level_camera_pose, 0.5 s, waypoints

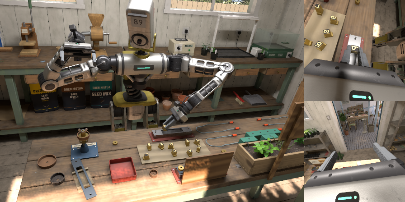R -266 320 856, 30 21 -93, -94 -8 -32, 110. L 143 722 1031, -67 71 -20, -29 0 96, 21. Base. Camera 1616, 4 48 87, 100 -9 0
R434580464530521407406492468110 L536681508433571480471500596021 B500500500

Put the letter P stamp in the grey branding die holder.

L536683508433571480472500596012
